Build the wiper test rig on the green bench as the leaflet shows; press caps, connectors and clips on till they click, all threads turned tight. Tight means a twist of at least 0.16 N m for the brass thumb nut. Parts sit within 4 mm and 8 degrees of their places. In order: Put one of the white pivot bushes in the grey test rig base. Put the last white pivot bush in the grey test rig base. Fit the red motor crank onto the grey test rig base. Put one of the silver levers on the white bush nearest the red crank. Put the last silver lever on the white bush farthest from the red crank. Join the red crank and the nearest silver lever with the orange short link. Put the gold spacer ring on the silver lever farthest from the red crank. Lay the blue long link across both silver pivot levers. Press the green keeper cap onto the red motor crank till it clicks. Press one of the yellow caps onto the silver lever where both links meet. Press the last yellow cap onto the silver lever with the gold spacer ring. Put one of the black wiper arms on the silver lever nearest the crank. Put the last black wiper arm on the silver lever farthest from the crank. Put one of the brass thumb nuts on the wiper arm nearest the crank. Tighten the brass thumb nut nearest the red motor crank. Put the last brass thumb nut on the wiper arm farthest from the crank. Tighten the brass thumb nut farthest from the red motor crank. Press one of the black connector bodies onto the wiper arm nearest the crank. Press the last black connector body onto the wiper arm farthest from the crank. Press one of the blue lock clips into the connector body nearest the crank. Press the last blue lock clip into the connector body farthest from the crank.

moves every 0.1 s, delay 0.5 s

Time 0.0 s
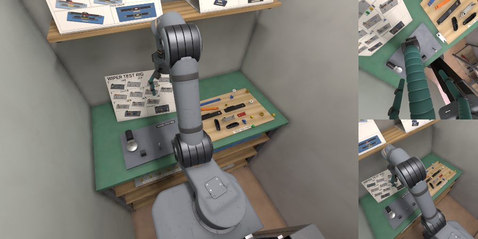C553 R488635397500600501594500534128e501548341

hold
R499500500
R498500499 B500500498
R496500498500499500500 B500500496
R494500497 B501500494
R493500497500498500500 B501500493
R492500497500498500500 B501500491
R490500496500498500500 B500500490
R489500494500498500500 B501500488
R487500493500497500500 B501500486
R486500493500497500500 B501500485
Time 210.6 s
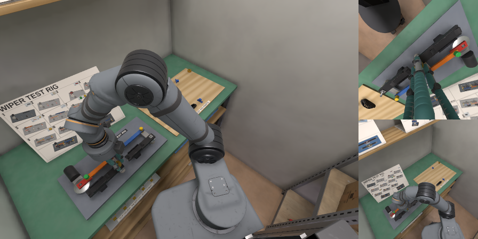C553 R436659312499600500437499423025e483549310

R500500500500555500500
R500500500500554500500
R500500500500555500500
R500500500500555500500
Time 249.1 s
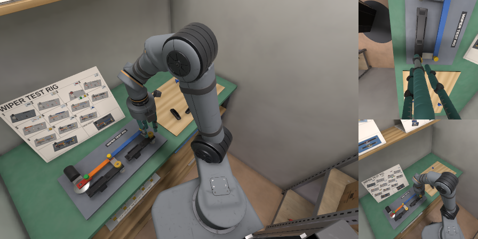C553 R467651349500600501401500485039e506542322

hold
hold
R499506501500499500500
R498512501
R499514500
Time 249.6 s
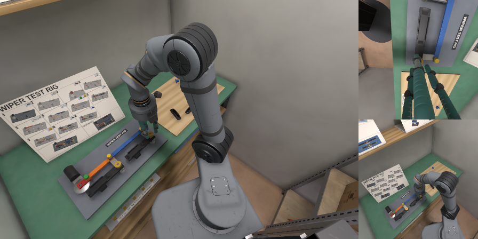C553 R467652349499600500401499484039e506542323

R500512500
hold
hold
R500500500
R500501500500500500461
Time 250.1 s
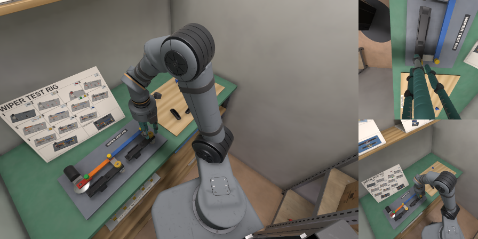C553 R466655349499600500401499483039e504544324

hold
hold
hold
hold
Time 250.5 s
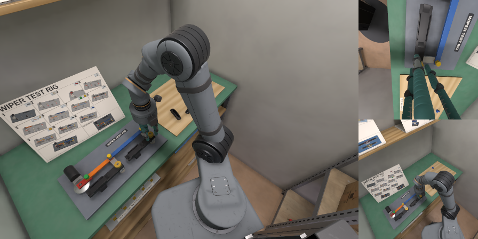C553 R466658349499600500401499484039e503544325

R499499500
hold
hold
hold
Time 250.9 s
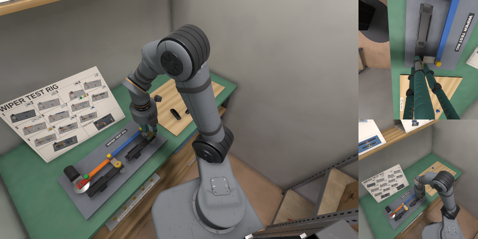C553 R467658349499600500401499484027e503544325

hold
R499500500
R499501500500502500500
R499501500500512500500
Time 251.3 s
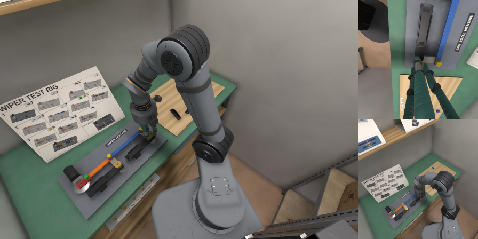C553 R467658349499600500401499484025e503544325

R499501500500526500500
R499501500500541500500
R499501500500552500500
R499501500500556500500
R499501500500558500500
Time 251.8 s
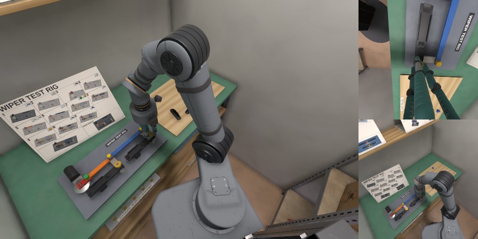C553 R467658349499600500401499487025e502544325

R499501500500558500500
R499501500500558500500
R499501500500558500500
R499501500500558500500
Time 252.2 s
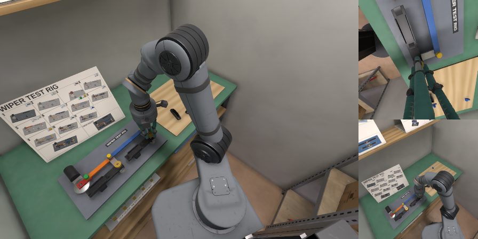C553 R467658349499600500408499540025e502544325

R499501500500558500500
R500501500500558500500
R500500500500558500500
R500500500500557500500
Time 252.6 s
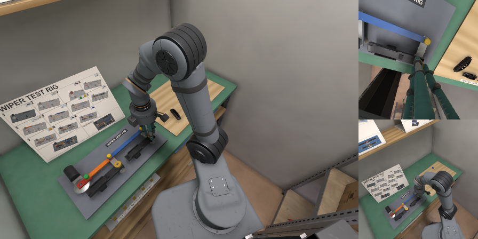C553 R466658349499600500472499596025e501543324

R500500500500557500500
R500500500500558500500
R500500500500558500500
R500500499500558500500
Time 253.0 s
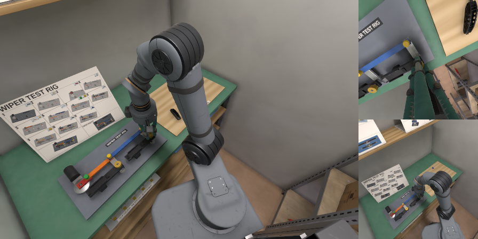C553 R466658349499600500565500576025e499542323

R500500499500557500500
R499499499499557500500
R499499499500557500500e497500498
R499499499500557500500
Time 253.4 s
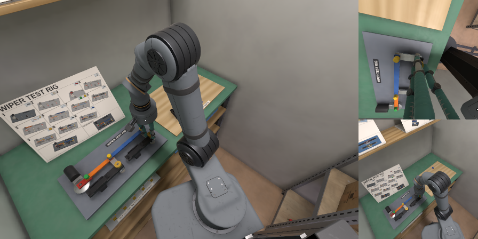C553 R467658349499600500599501511025e497542322

R499499499500558500500
R499499499500556500500
R499499499500546500500
R499499499500534500500
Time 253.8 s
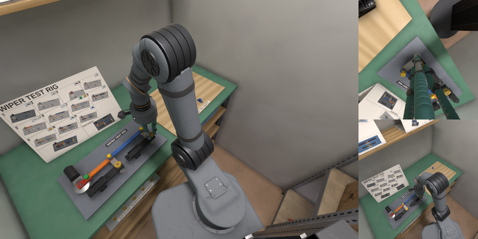C553 R467658349499600500572501431025e495541320

R499499499500518500500
hold
hold
hold
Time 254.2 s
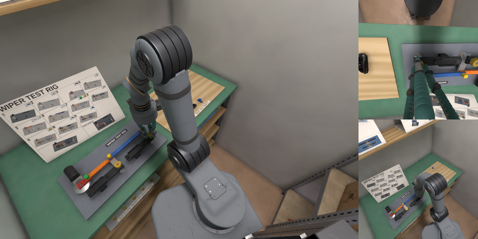C553 R467658349499600500486500401025e492541318

R498499499500500500510
hold
hold
hold
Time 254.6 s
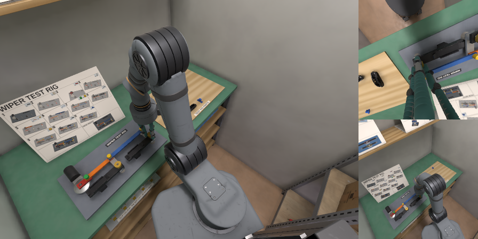C553 R467658349500600500463500407025e492541317

R501500501499497500500
R501500500499487500500
R500500500500474500500
R500500500500459501500
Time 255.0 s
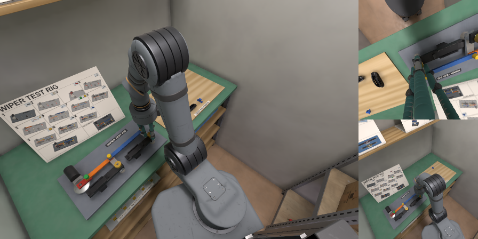C553 R466658349500600501463500407036e492541317

R500500500500449501500
R501500500500445500500
R500500500500444500500
R500500500500444501500
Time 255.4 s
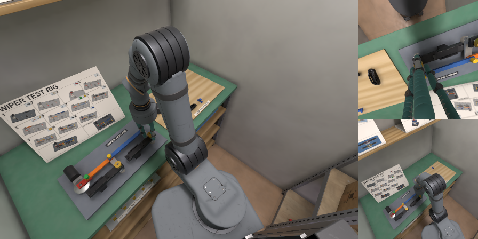C553 R466658349500600500482500402035e492541318

R500500500500443501500
R500500500500443500500
R500500500500444500500
R500500500499444500500
